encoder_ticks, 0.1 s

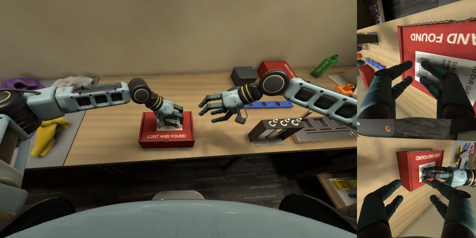R joints 75 70 -81 122 108 -54 -45, 420 -123 181, 9 65 -75, 1 75 66, 57, tips 19 -37 132, 19 37 131, -19 37 131, -19 -37 131. L joints 82 39 -98 106 95 -47 -28, 439 -3 104, 2 -57 -82, -2 82 -57, 15, tips 19 16 131, 19 -15 130, -19 -15 131, -19 14 131. Torso joints 697. Base. Head -1 56. Camera 124 -2 584, 55 -1 -83, -1 -100 0
2902,2850,1129,3434,3278,1431,1534,57,19,-37,132,19,37,131,-19,37,131,-19,-37,131,2979,2496,933,3256,3133,1510,1733,15,19,16,131,19,-15,130,-19,-15,131,-19,14,131,697,0,0,2048,2039,2687

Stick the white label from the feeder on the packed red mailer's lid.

2902,2850,1129,3435,3278,1431,1535,57,19,-37,132,19,37,131,-19,37,131,-19,-37,131,3023,2572,966,3317,3175,1441,1724,61,19,40,131,19,-37,131,-19,-37,131,-19,40,131,697,0,0,2048,2039,2687
